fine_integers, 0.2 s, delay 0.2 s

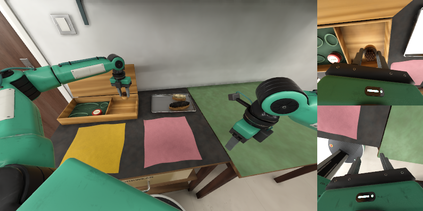R 419 -161 162, -1 0 -100, 75 -66 0, 60. L 584 437 109, 0 -1 -100, 20 -98 1, 41. Camera 133 31 523, 70 26 -67, 35 -94 0
41917,-16083,16250,-28578,-13008,102,5982,58440,43668,10931,31158,3169,-29,4064

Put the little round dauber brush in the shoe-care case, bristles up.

41914,-16092,16245,-28581,-13011,105,5982,55462,53184,10963,31141,3656,-64,3136
